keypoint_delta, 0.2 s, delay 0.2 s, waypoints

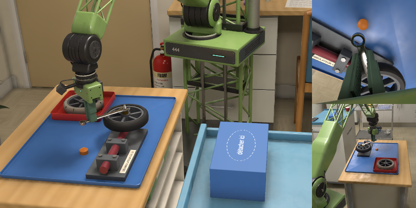R -247 752 1439, 1 100 -1, -53 2 85, 12. Base. Camera 1600, -3 44 90, 100 6 0

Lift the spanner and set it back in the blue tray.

R501500492493500511503500489 B500501500
